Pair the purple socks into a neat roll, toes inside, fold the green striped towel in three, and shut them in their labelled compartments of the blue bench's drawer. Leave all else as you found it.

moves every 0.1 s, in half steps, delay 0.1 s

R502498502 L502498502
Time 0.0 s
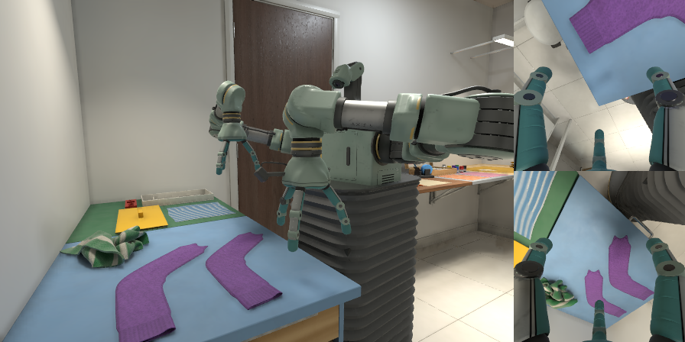C507 R481525466500600500555500416142t500418647i571541647m429541647e465486531 L526548376500600500445500584142t500582647i571459647m429459647e590499350

R502492502 L502492502
R502478502e500482498 L502478502e496482500
R502460502e500464498 L502460502e496464500
R502446502e500450498 L500444502e496450502
R502444502e500448498 L502442502e496448502
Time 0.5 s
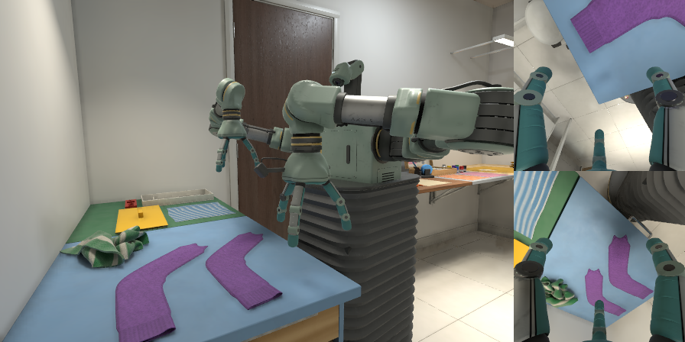C507 R481520466500600500555500416142t500418647i571541647m429541647e465480531 L526543376500600500445500584142t500582647i571459647m429459647e590493350

R502444502e500450498 L502444502e496450502
R502448502e500452496 L502450502e496452500
R502460500e498462498 L502462502e496460500
R502478502e498478498 L502478502e496476500
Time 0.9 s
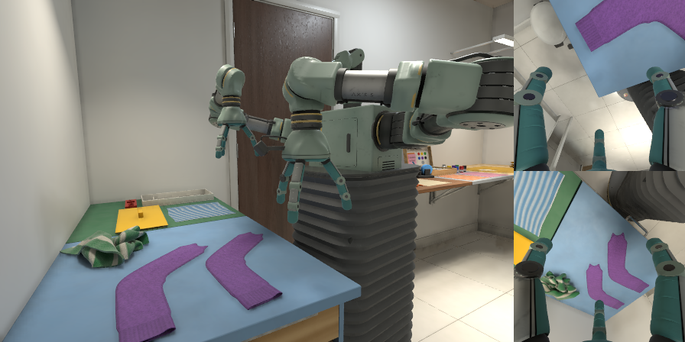C507 R482510466500600500555500416142t500418647i571541647m429541647e465471531 L526533376500600500445500584142t500582647i571459647m429459647e590484350

hold
hold
hold
hold
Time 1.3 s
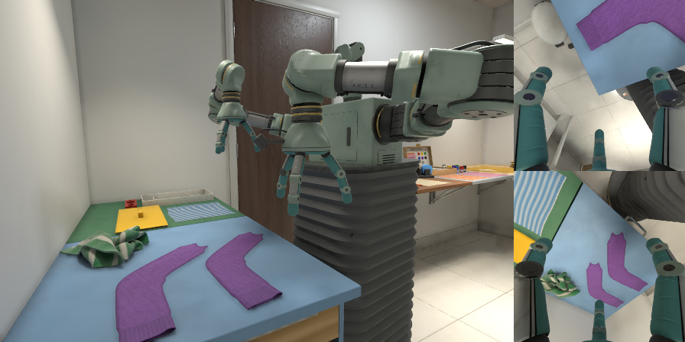C507 R482508466500600500555500416142t500418647i571541647m429541647e465470531 L526532376500600500445500584142t500582647i571459647m429459647e590483350

hold
hold
B502508494
B505522484
B509537473
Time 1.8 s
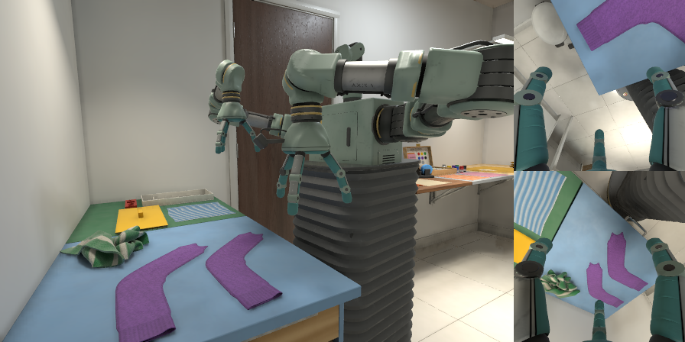C507 R482508467500600500554500416142t500418647i571541647m429541647e467470530 L525531376500600500446501584142t500582647i571459647m429459647e589483346

B511545468
B511545468
L502498498 B508536474
R498498512 B505521484
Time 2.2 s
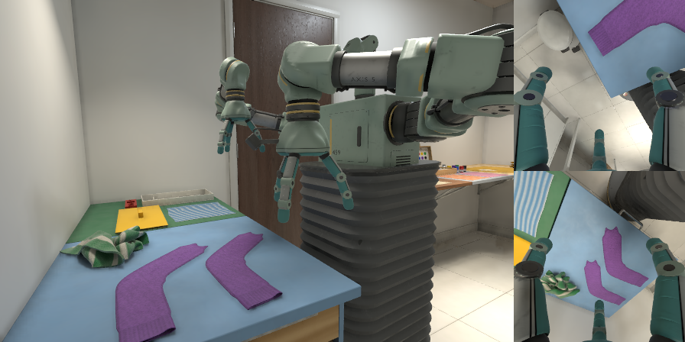C507 R487508456500600501546501411142t500418647i571541647m429541647e478470523 L522532362500600501454499589142t500582647i571459647m429459647e582483329

hold
hold
hold
hold
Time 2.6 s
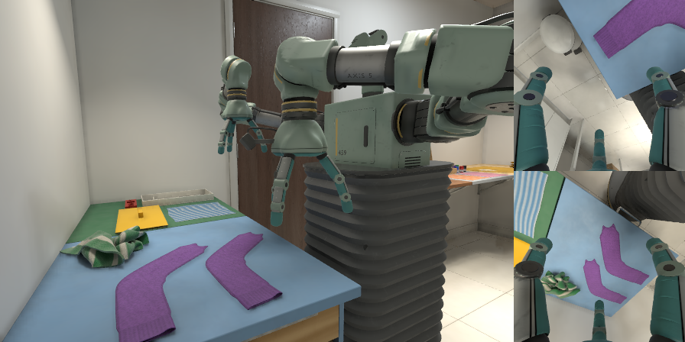C507 R486508458500600500544500410142t500418647i571541647m429541647e479470524 L520531363500600500456501590142t500582647i571459647m429459647e580483328

hold
hold
hold
hold
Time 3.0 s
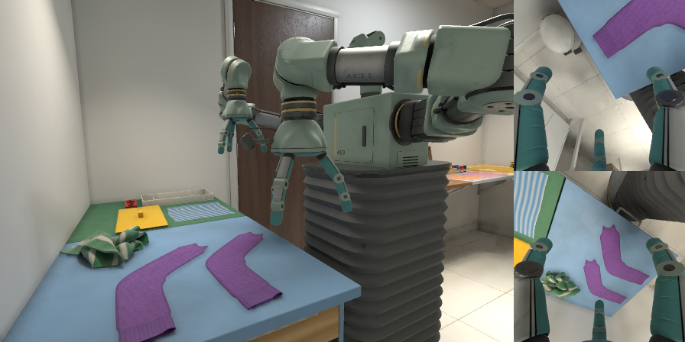C507 R487508456500600500544500410142t500418647i571541647m429541647e478470523 L521532361500600500455500590142t500582647i571459647m429459647e581483328

hold
hold
hold
R486528484500498500500t500504500i497498500m503498500 L466514495498508504500t500496500i496502500m504502500
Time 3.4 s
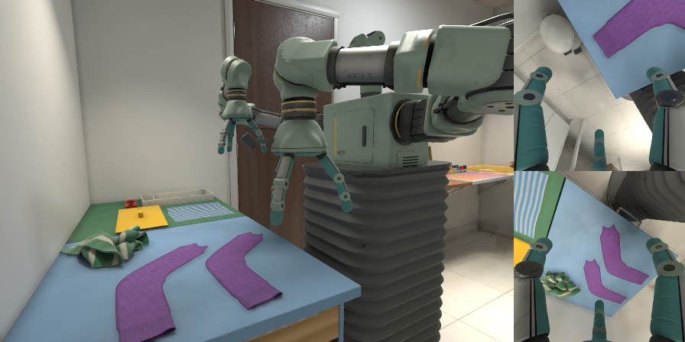C507 R487508457500600500544500410142t500418647i571541647m429541647e478470523 L520531362500600500456500590142t500582647i571459647m429459647e581483328

R467558467500496500500t500512500i490494500m510494500 L428530488496516506500t500488500i489506500m511506500
R453582455500494500500i490494500m510494500 L398544484494524508500t500488500i490506500m510506500
R447586453500494500500t500510499i491495499m509495499 L390544482492526508500t500490500i491506500m509506500
R447588453500494500500t500507499i491495499m509495499 L390546482492526508500t500494500i491506500m509506500
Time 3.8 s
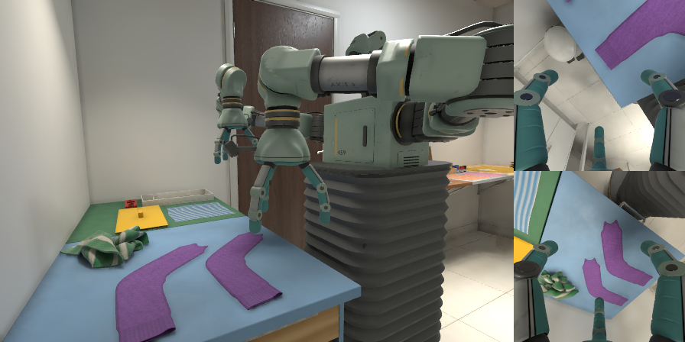C507 R480519450500600500547500412125t500429647i561535647m439535647e476478517 L507537359497600498465501594125t500570647i561465647m439465647e571485332

R449588451498494502500t500506500i490495500m510495500 L392542482492524510500t500495500i490506500m510506500
R451588451498494502500t500505500i489494500m511494500 L394544482492524512500t500495500i490505500m510505500
R451588451498492502500t500506500i489494500m511494500 L392544482490526512500t500494500i490505500m510505500
R449588451t500507500i490494500m510494500 L392546482490526510500t500493500i490505500m510505500
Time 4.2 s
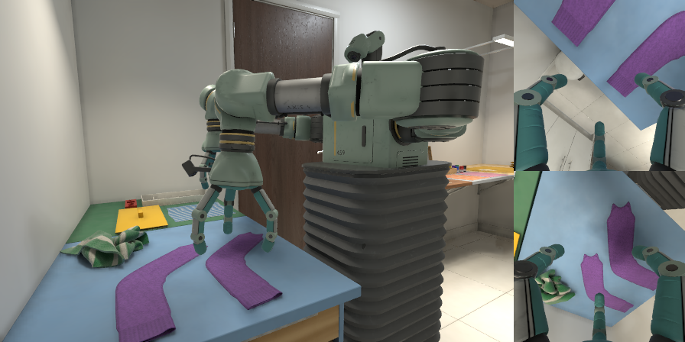C507 R470536441501600500550500414102t500437646i549529647m451529647e475488509 L486546356491599494481504598103t500563647i550471647m450471647e558489341

R449586453500494502500t500508500i490494500m510494500 L392546484492526510500t500492500i490506500m510506500
R453582455500494502500t500509500i490494500m510494500 L396542484492524510500t500491500i490506500m510506500
R459574459500494502500t500509500i490494500m510494500 L406538486492522510500t500491500i490506500m510506500
R473548473t500509500i490494500m510494500 L438524491494514508500t500491500i489506500m511506500
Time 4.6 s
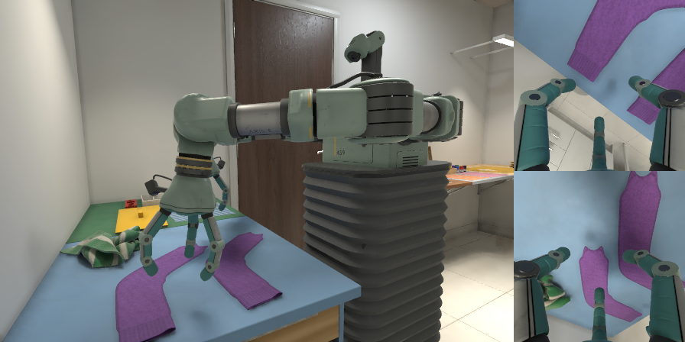C507 R461553432500600501554500416078t500447646i538522647m462522647e476496499 L465555352484598492497508600079t500554647i538478647m462478647e544494355

Rt500511500i490494500m510494500 L474510497t500491500i489506500m511506500
R500500500t500512500i491494500m509494500 Lt500488500i490506500m510506500
Rt500512500i496497500m504497500 Lt500488500i495503500m505503500
Rt500512500i496498500m504498500 Lt500487500i497502500m503502500
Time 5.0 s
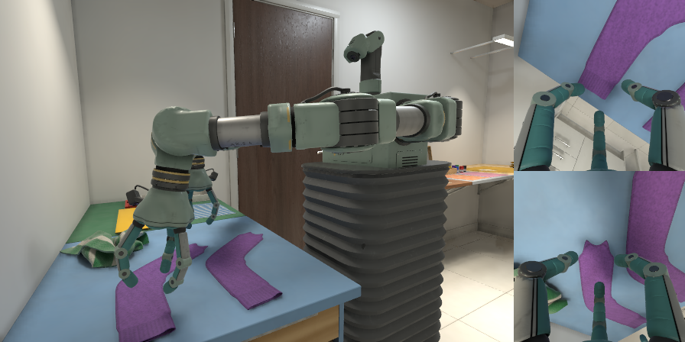C507 R458558429500600501555501416052t500460646i527515647m473515647e476498498 L459558351481598491501510600052t500541647i526485647m474485647e541496358

Rt500501500i497499499m503499499 Lt500497499i496502499m504502499
Rt500507498i487493496m513493496 Lt500492497i488507495m512507495
R502496500t500505500i499500500m501500500 L504496504t500497499i499501499m501501499
R504494500t500509498i492495497m508495497 L506494504t500491498i492505497m508505497
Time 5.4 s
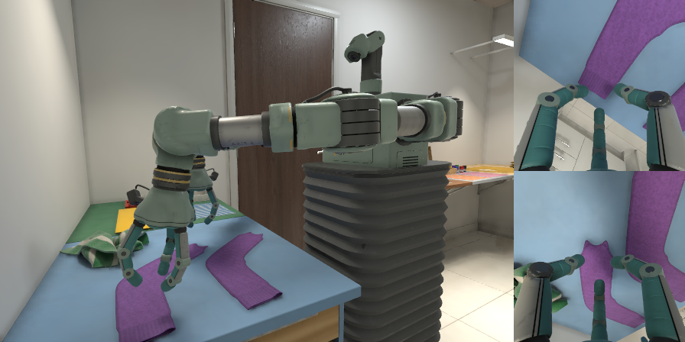C507 R458558429500600500555501416035t500469646i520511645m480511645e476498498 L459558351481598491501510600034t500531645i519489645m481489645e541496358

Rt500499501i506503502m494503502 Lt500501501i506497502m494497502
Rt500500501 Lt500500501i501499501m499499501
Li506496502m494496502
Lt500499501
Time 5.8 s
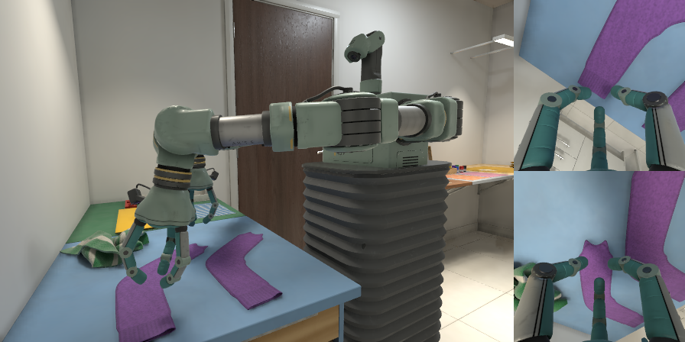C507 R458557429500600500555501416038t500472646i523513646m477513646e476498497 L459557351481598491501510600035t500529646i521488646m479488646e541496358

hold
R500510500 L500508500500502500500
R494536498498498500500 L492534498
R490560496 L488556496
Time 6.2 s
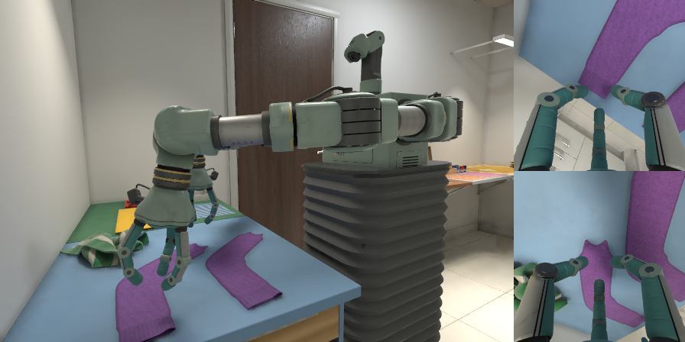C507 R458558429500600500555500416040t500472647i524514647m476514647e476499497 L459558351481598491501510600039t500528647i524486646m476486646e540497359

R488568496 L488566496
R492564496 L492560496
R498556500500500500500 L500554500
R504542500 L504540502
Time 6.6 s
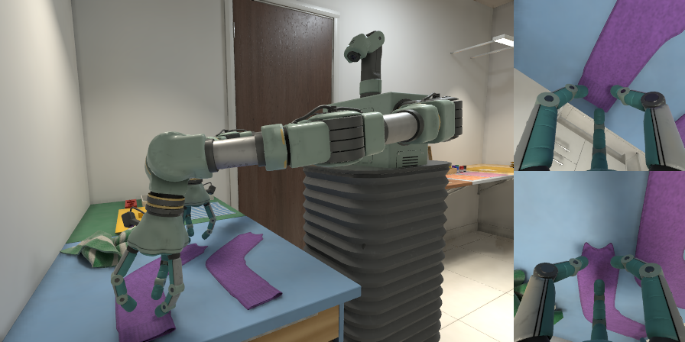C507 R456571428500600500555500417040t500472647i524514647m476514647e477507495 L456571350482598491502509600039t500528647i524486646m476486646e536504366

R504522500
L508504502
R502500502
Lt500501500
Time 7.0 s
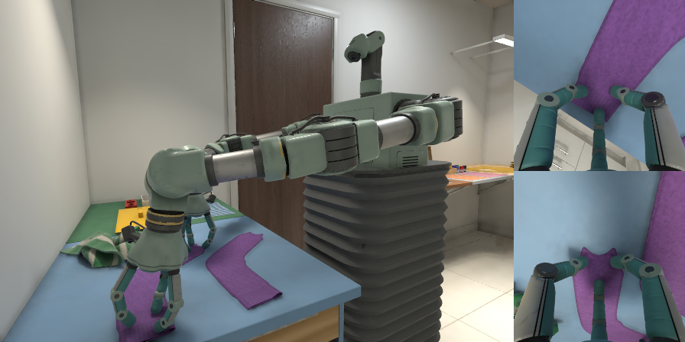C507 R456575428500600500555500417039t500472647i524514646m476513646e478509495 L456574350481598491502510600039t500527646i524486646m477486646e536506367

Rt500499500
L506502502m499500501
R500502502 Lm498500501
R504502504m500501500 L510502504502500498500
R514502508 L518504506504500494500
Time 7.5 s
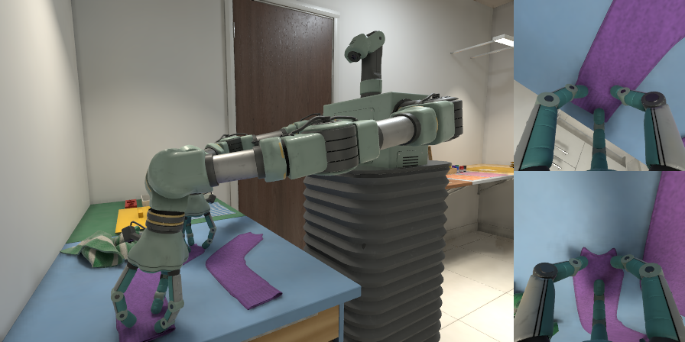C507 R456575428500600500555500417040t500472646i524514646m476514646e478509495 L456575350481598491501509600039t500527646i524486646m477486646e536506368

R524502511 L526506511506500488500
R532502515 L534506515508500484500t500502501m497500501
R536504517m500501501 L536506519508500484500
R536504519i501501501 L538506519508500484500m496500501
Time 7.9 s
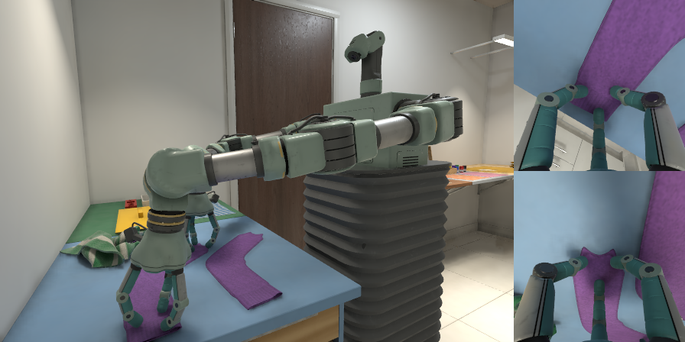C507 R459575430500600499555500417040t500472646i524514646m476514646e477510499 L459575352489599495502505600038t500527646i524486646m478486646e535505369

R532504517 L534506515506500486500
R524504513 L528506511506500488500t500503502m495500502
R516504508502502498500i500499500m501500500 L520504510t500501501m498500501
R508504502t500508497i490494496m511494496 L512504510t500493498i490506497m509506497
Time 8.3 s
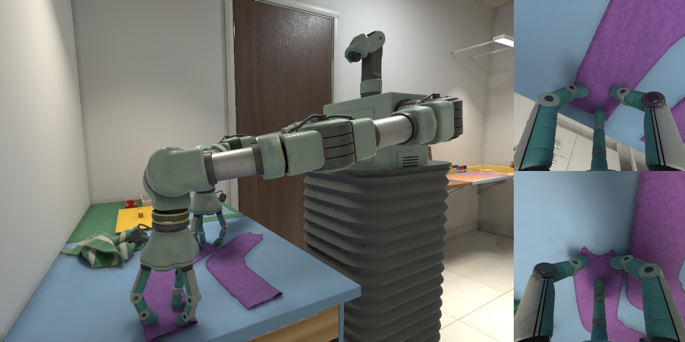C507 R464575432499600499555500417039t500472646i523514646m476514647e477510502 L464575354496600498502502600038t500527646i524486646m477486646e535505370

R504504498t500517494i480488490m521488490 L508504508t500484493i479512490m521512490
R502504496t500522490i474485484m527485484 L506504508t500478490i473516484m527516484
R500500496t500517492i480488487m521488487 L504500506t500482492i479512487m521512487
R500498496t500511495i486493492m514492492 L504498508t500489496i486507493m514507493
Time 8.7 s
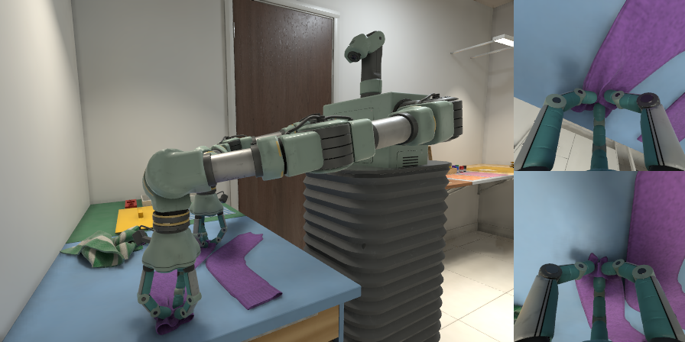C507 R464576432500600500555500416004t500487641i508504639m492504639e477511501 L464576355498600499502501600003t500511640i508497639m492497639e534505370

R500498496i486493493 L504498508
R500502496 L506500510t500490496i485507492m515507492
R500504496t500512494i484492491m515492491 L506502510t500488494i484508490m516508490
R500506496t500514494m516492491 L504504508t500487493i483509489m517509489
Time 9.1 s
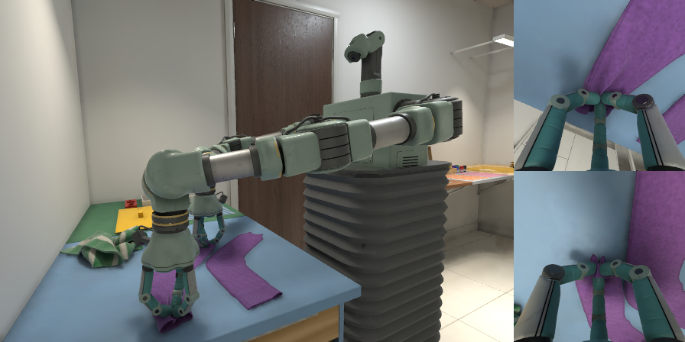C507 R464576431500600500555500416004t500487642i508503640m492503640e477511500 L464576356497600499502501600002t500511642i508497641m492497641e534506372

R498506496 L504504508t500486493i482509489m518509489
Rt500514493i483492489m516492489
R500506500t500514493i482491489m517491489 L506506504
Lt500486492i482510487m519510487
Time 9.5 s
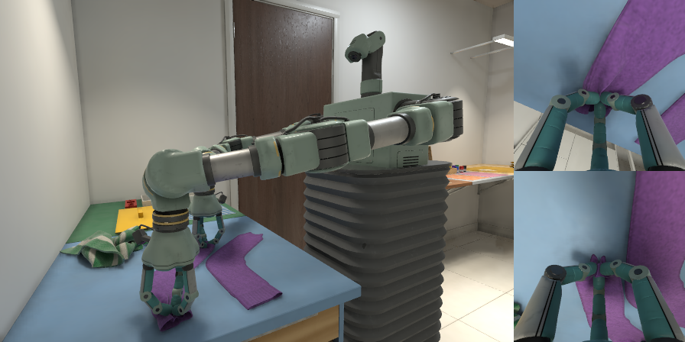C507 R464576430500600500555500416004t500488643i508504641m492504641e477511499 L463576357497600499502501600002t500510643i508496642m493497642e533506373

Rm517491488
Rt500515492 Li481510487
Ri481490488m518490488
hold
R504494502 L508494504
R510466506m518490487 L514466508
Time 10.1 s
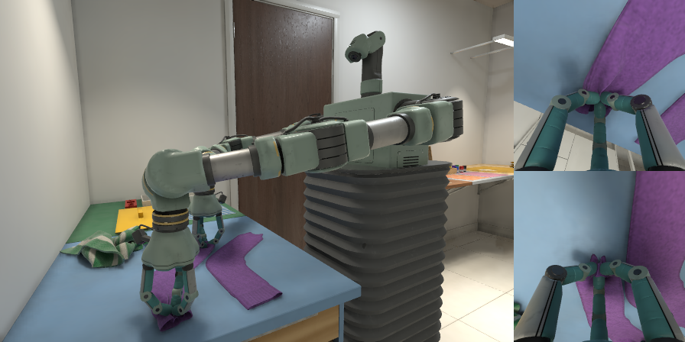C507 R464576430500600500555500416004t500488643i508504642m492504642e477510499 L463576357497600499502501600001t500510643i507497642m493497642e533506373

R520438512t500516491i481490487m519490487 L526438511
R538416519498498500500i480490487 L542416519500498500500t500485491
R555418527500496500500 L561418529500496500500
R567440533500496500500m519490486 L579438540502496498500
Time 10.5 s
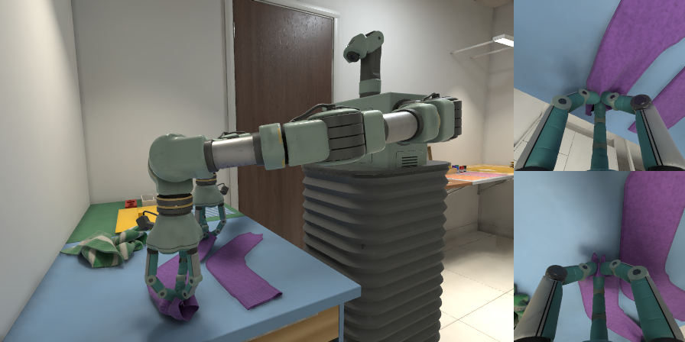C507 R468565432500600500555500417004t500488644i508503642m492503643e476503504 L468566359497600499502501600002t500510643i507497642m493497642e542497357

R571464536500494500500t500517490i480490486 L593462548502494496500
R575482538500494500500 L603482552502494496500
R577492538500494498500 L603492554502494496500
R573510536500494498500 L591510548502494496500e543522463
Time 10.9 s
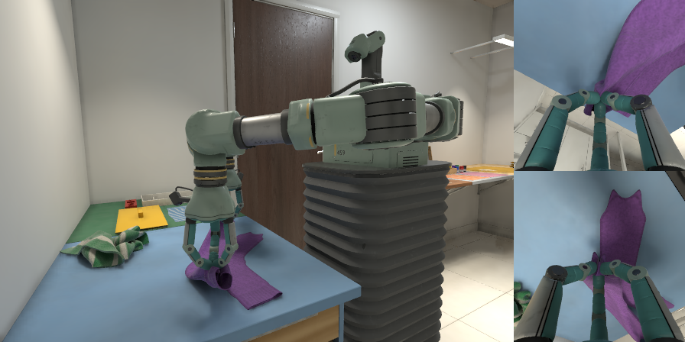C507 R481559439500600499558500419004t500488644i508503642m492503643e475502510 L485559367499600499498501600002t500510643i507497642m493497642e554494344

R563528533 L573530538
R547546525 L551550527
R532556517 L532560517
R522558512 L522560512
